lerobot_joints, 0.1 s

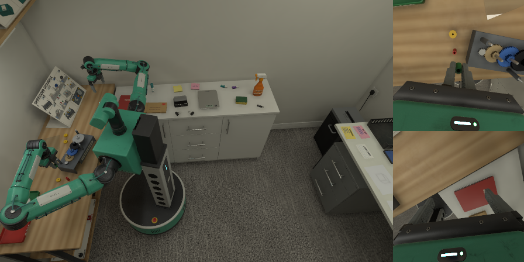R joints 114 79 -90 111 -77 110 -142, 457 -463 214, 1 0 -100, -8 -100 0, 110. L joints 121 53 -102 127 112 -89 73, 429 209 170, 1 -1 -100, 1 -100 1, 14. Torso joints 519. Base. Camera -552 720 1406, 13 -60 -79, -98 -20 0
{"right_j1.pos": 114.4, "right_j2.pos": 79.1, "right_j3.pos": -89.7, "right_j4.pos": 110.7, "right_j5.pos": -76.7, "right_j6.pos": 110.5, "right_j7.pos": -141.6, "right_grip.pos": 100, "left_j1.pos": 120.5, "left_j2.pos": 53.0, "left_j3.pos": -101.8, "left_j4.pos": 127.2, "left_j5.pos": 111.6, "left_j6.pos": -88.9, "left_j7.pos": 72.5, "left_grip.pos": 12, "t1.pos": 518.5, "forward.pos": 0.0, "left.pos": 0.0, "turn_left.pos": 0.0}

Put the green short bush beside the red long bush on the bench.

{"right_j1.pos": 114.4, "right_j2.pos": 79.1, "right_j3.pos": -89.7, "right_j4.pos": 110.7, "right_j5.pos": -76.7, "right_j6.pos": 110.5, "right_j7.pos": -141.6, "right_grip.pos": 100, "left_j1.pos": 118.1, "left_j2.pos": 60.6, "left_j3.pos": -103.6, "left_j4.pos": 129.6, "left_j5.pos": 107.0, "left_j6.pos": -89.8, "left_j7.pos": 67.8, "left_grip.pos": 0, "t1.pos": 518.5, "forward.pos": 0.0, "left.pos": -0.1, "turn_left.pos": 0.0}
